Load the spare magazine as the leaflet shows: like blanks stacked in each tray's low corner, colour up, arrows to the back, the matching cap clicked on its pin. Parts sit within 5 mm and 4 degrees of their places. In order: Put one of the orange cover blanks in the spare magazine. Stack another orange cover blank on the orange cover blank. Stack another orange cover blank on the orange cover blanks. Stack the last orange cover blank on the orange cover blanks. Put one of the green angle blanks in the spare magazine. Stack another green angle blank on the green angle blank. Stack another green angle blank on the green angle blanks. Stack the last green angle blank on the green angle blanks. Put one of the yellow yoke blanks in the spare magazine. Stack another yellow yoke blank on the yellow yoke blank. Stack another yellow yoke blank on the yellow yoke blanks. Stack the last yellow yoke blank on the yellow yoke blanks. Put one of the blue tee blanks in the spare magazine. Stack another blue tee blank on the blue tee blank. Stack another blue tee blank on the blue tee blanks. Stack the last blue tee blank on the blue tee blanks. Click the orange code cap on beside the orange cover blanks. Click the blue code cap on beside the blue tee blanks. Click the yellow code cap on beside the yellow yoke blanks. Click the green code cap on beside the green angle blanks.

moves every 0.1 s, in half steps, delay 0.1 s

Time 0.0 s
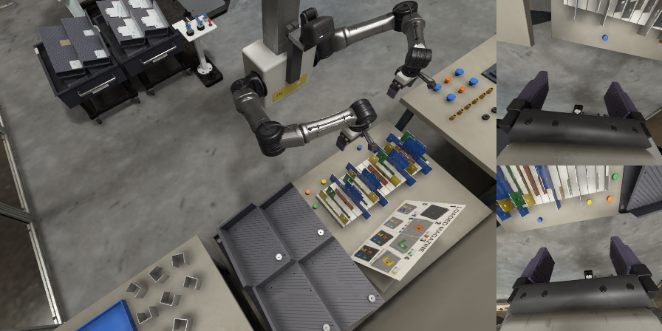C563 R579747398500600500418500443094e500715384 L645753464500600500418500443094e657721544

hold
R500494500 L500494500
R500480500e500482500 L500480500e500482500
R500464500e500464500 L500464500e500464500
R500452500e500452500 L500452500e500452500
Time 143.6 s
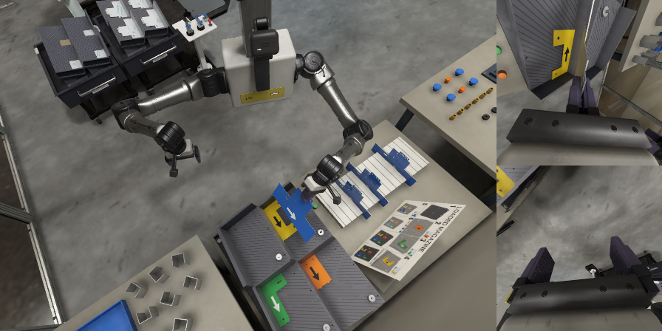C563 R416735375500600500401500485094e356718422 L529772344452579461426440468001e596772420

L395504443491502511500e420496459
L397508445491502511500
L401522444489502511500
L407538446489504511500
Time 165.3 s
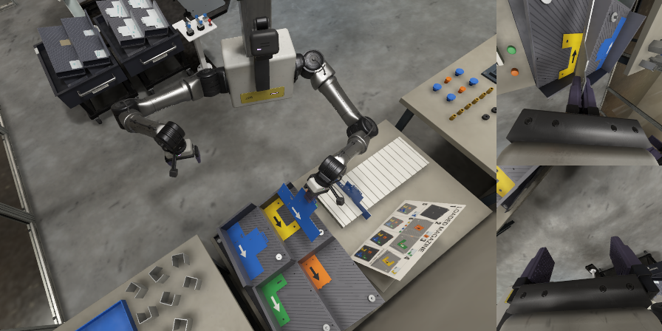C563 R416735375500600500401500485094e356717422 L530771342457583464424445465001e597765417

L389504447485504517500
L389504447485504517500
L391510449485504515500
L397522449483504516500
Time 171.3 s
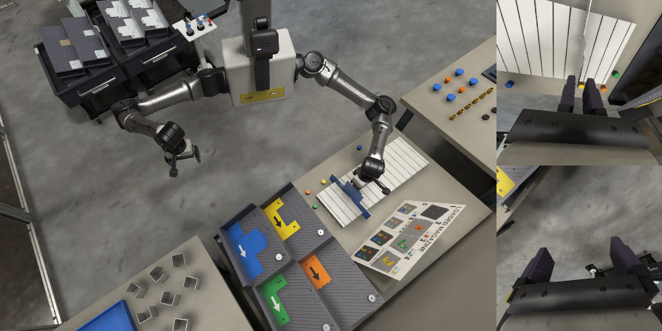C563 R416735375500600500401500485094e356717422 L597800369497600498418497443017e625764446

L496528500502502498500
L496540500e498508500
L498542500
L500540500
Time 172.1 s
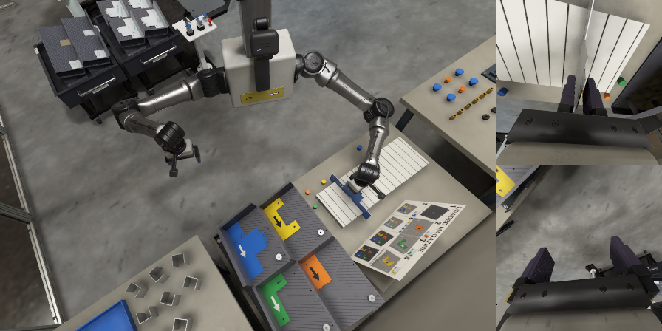C563 R416735375500600500401500485094e356718422 L596812369498600499417498444017e624767446

hold
hold
hold
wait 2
L500478500
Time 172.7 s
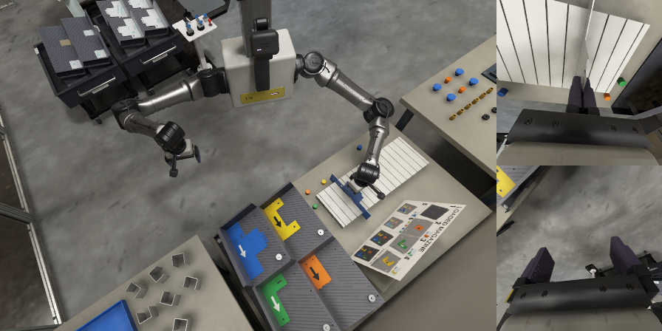C563 R416735375500600500401500485094e356718422 L596812369498600499417498444001e624767447

L502452500
L502424500
L502408498
L502394498
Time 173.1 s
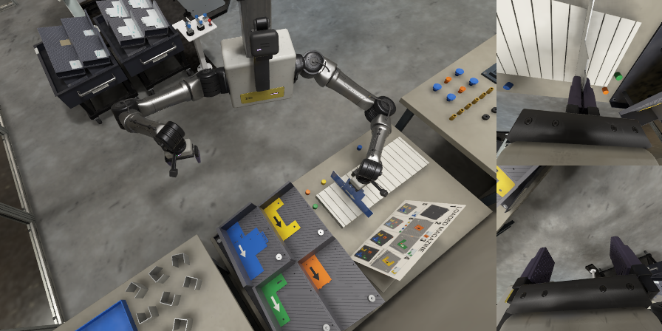C563 R416735375500600500401500485094e356718422 L596799369498600499417498444001e625763446

L500386498
L490384495496500502500e504442480
L475390488494502505500e504426478
L448410476491502509500e496436472
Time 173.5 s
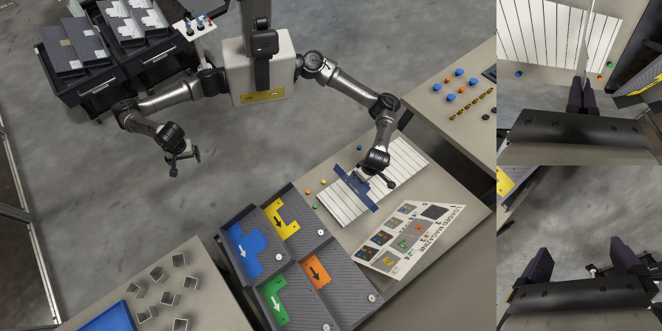C563 R416735375500600500401500485094e356718422 L595779369497600498417496444001e626756443

L419436465487504515500e478468460
L396470457483506517500e466500453
L387492452484506519500e460514451
L387504452484504519500e456520452
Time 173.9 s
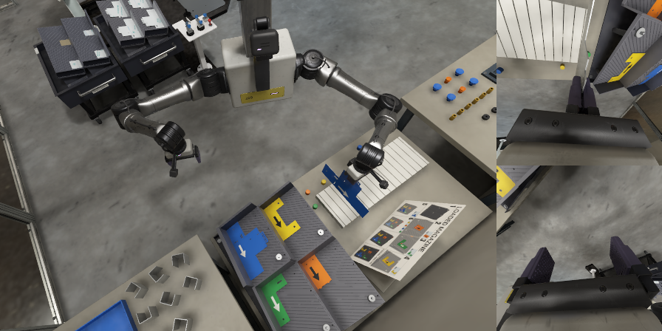C563 R416735375500600500401500485094e356718422 L575768360485598487416481449001e620749433

L389504451482504520500e454520454
L389504451481506518500e450528456
L390506453481506518500e444536457
L388506454482506520500
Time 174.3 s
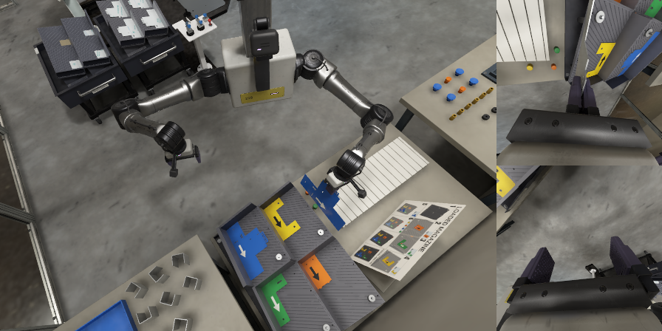C563 R416735375500600500401500485094e356718422 L552770350473593476418464455001e610754423

L387506452482504520500
L387506452482504520500
L389504451482506520500
L390504453482506520500
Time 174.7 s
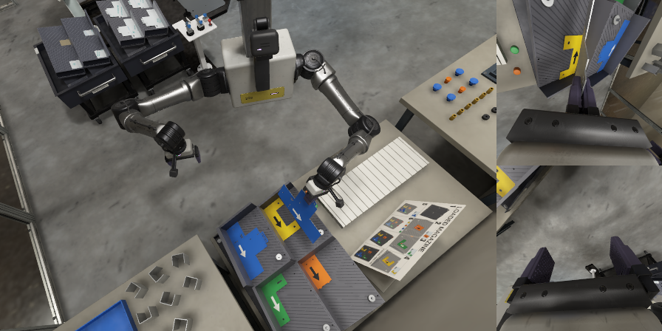C563 R416735375500600500401500485094e356718422 L529771340459585466423448463001e597760415

L390506453482506520500
L390508453482504520500e427520470
L389512451482504520500e426520474
L395526451482504520500e424526480
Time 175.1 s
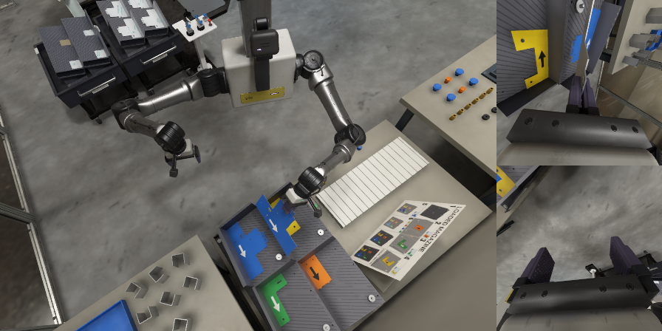C563 R416735375500600500401500485094e356718422 L509772332449576459428436472001e585763410

L404542452484506519500e423532487
L418564455483504517500
L430578458485504515500
L445592463487502511500
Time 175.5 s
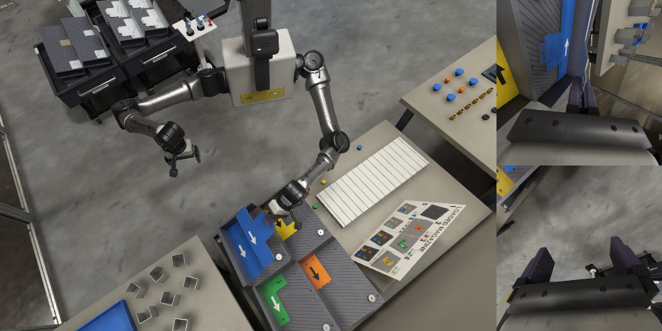C563 R416735375500600500401500485094e356717422 L489784321438562453437424483001e566771407

L455590466489502511500
L466580473491502509500
L476558480493502507500
L489532489
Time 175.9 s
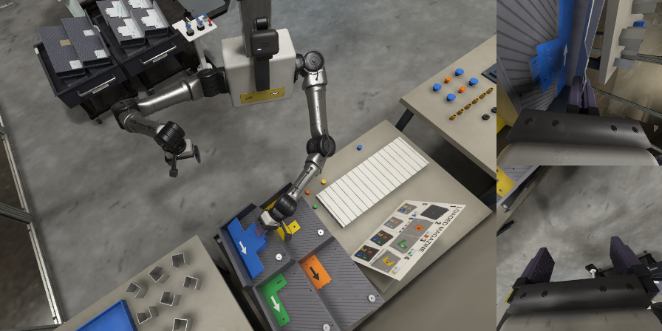C563 R416735375500600500401500485094e356717422 L481799316434556450441420488001e556777408

hold
L502500498
hold
L500502498
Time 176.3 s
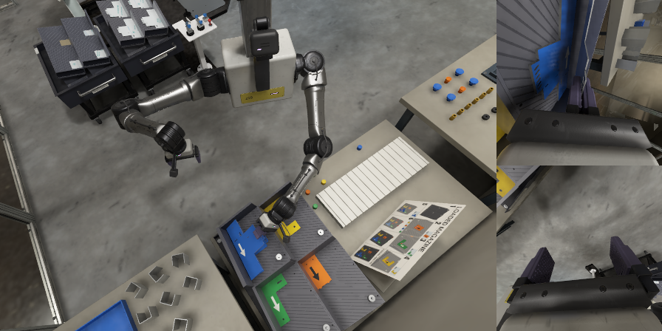C563 R416735375500600500401500485094e356717422 L480802315434555450441420489001e553778409

L498514498
L498530500498500504500
L496538500
L496538500500500502529
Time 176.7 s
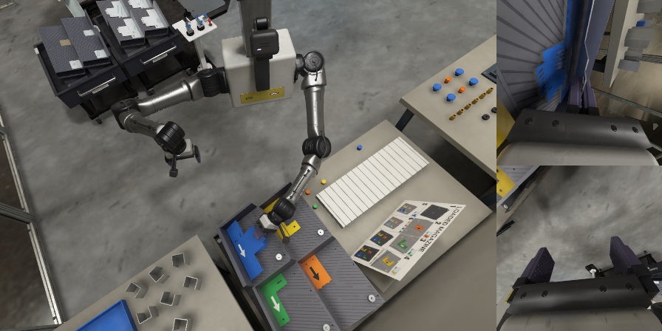C563 R416735375500600500401500485094e356718422 L480807315433554450442419489001e551780410

L496522500
L500508498
hold
L502502500
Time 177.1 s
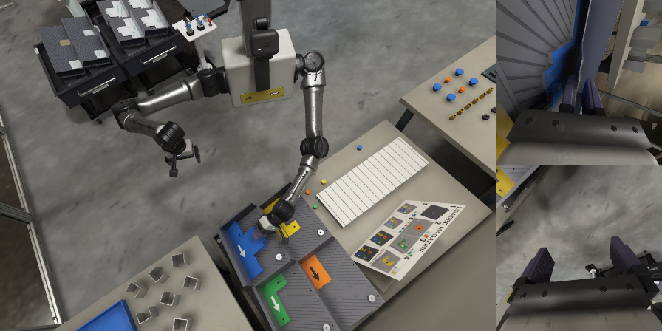C563 R416735375500600500401500485094e356717422 L480810315433555450442419489023e550781410

hold
hold
hold
L517490511
L536480523498500500504e563510509
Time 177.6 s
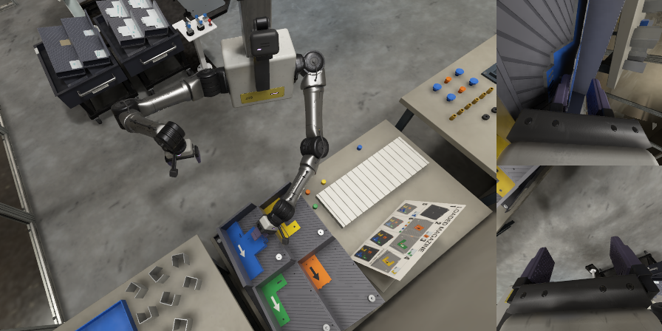C563 R416735375500600500401500485094e356718422 L480810315433554450443419489031e551781410

L557464537496504496500e592510514
L566448548493510491500
L569438556487518485500
L565440561482522481500
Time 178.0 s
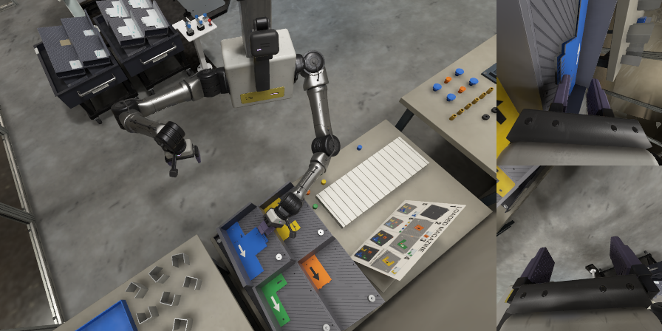C563 R416735375500600500401500485094e356718422 L489803322433555450440420493034e566783413

L564454563480526480500
L566472565478526480500
L568492564478526480500
L568508566480526478500
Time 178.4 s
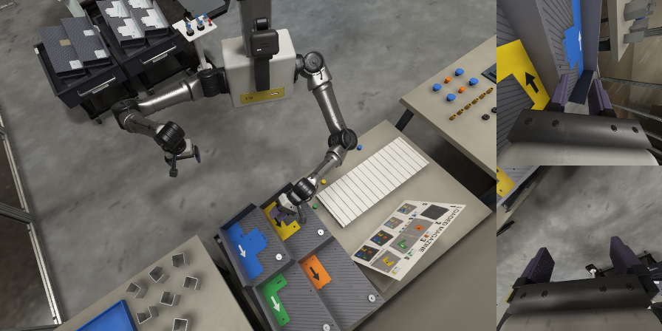C563 R416735375500600500401500485094e356718422 L504793336433557453429431517035e589781421

L568522566480528478500
L570532566480528478500
L572538566480526480500e575494560
L570538566480526480500
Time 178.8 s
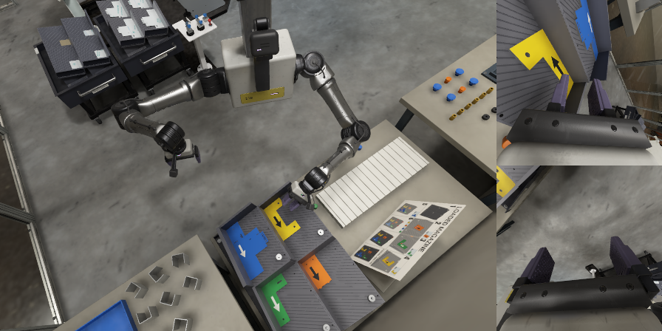C563 R416735375500600500401500485094e356718422 L518798350434562457425447539035e604781432

L570538566478526478500
L568540566478526478500
L568546564480526480500
L566554563480526480500
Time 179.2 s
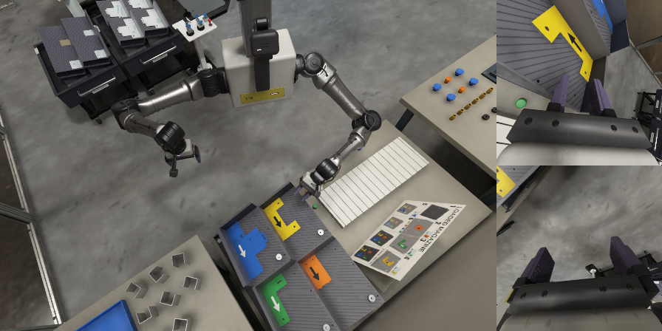C563 R416735375500600500401500485094e356718422 L531804362436565459427464557035e615779442

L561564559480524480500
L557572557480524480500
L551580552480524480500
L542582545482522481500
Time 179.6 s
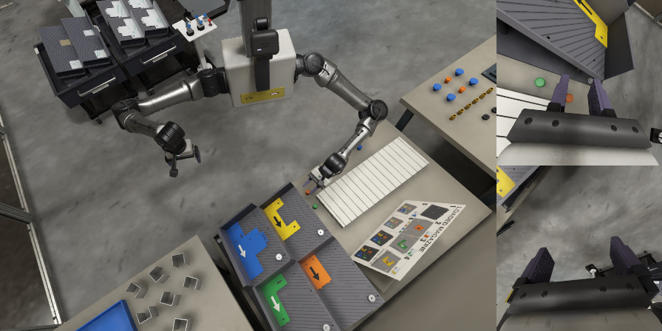C563 R416735375500600500401500485094e356718422 L544817374438568460434483573035e623778456

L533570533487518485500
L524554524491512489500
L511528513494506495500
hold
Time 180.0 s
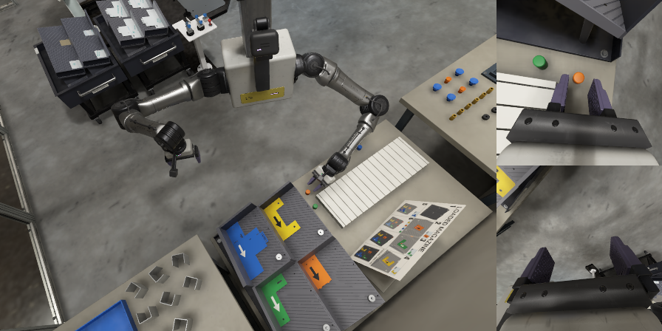C563 R416735375500600500401500485094e356718422 L551831382441570461444498583035e626779463

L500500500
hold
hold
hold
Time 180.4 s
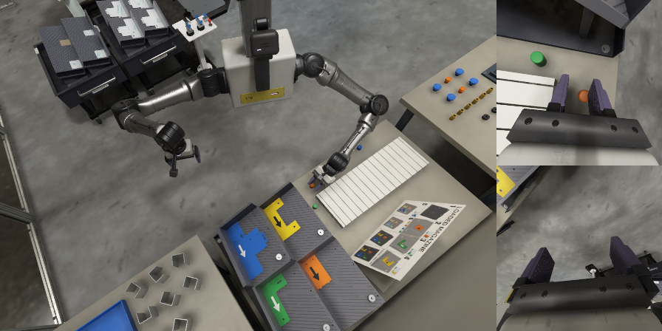C563 R416735375500600500401500485094e356718422 L551833382441570460444500583035e626779464

hold
L513494515
L527490532
L543484551500500498500
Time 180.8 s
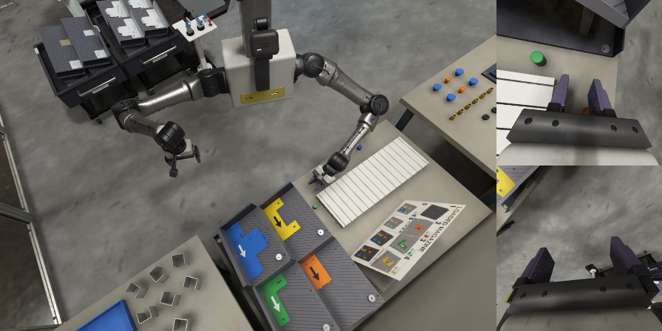C563 R416735375500600500401500485094e356718422 L552832383441570461444500583035e627779465

L545486556
L526500540
L502518518
L488518503
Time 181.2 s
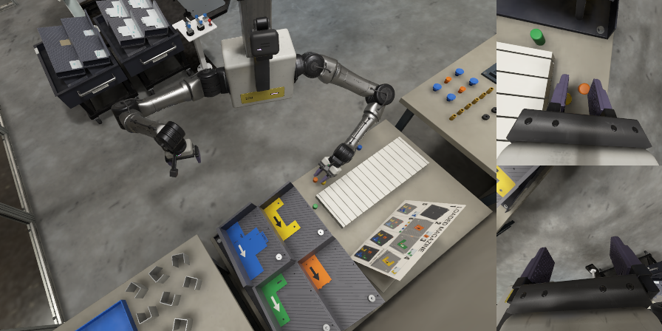C563 R417735375500600500401500485094e356718422 L560830393442571460444500583035e633772474

hold
hold
hold
hold
